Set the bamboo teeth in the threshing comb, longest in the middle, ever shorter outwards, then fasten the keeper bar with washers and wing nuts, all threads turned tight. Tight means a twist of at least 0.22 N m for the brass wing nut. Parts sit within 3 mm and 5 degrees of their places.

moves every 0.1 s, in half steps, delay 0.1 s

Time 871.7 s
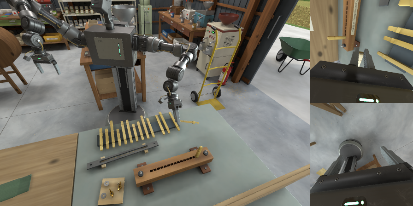C542 R325627461500600500400500510110e296528511 L538659383521569431473572564015e560592479

L527454426443434571500
L526454426442440574500e496518495
L526452426441444577500e495520489
L527452424440450579500
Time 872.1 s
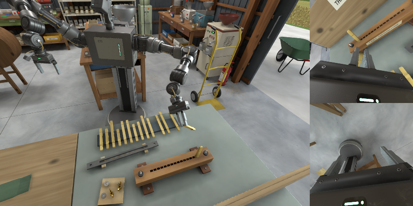C542 R325627461500600500400500510110e296528511 L544650368526551418420559512015e559596478

L529450419441456581500
L532448411445464575500
L534452401461478553500
L533466397478490526500e441508431
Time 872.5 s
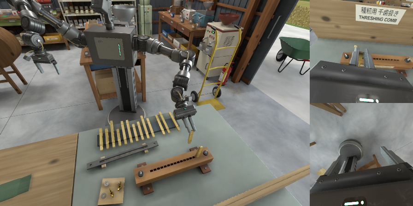C542 R325627461500600500400500510110e296528511 L550640351529533410404508472015e556602474

L522488417
L513508447498500501500
L505518476
L501516493
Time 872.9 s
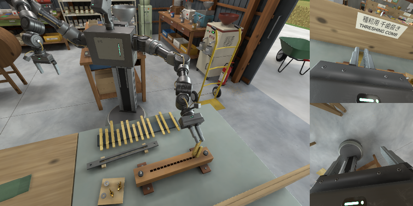C542 R325627461500600500400500510110e296528511 L555638337529529409405500470015e546604463

L500510500
hold
L497500499
hold
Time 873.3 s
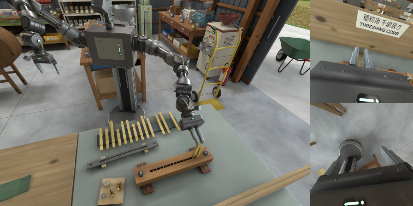C542 R325627461500600500400500510110e296528511 L555640336529529409405500470015e545605462

hold
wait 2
L502500499
L504502500501500497500
L503506501
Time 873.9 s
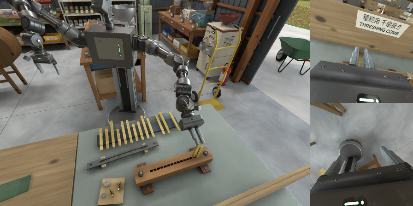C542 R325627461500600500400500510110e296528511 L555640336529529409405500470015e545605462

L501508502
L500510500
L500512500
L498512501
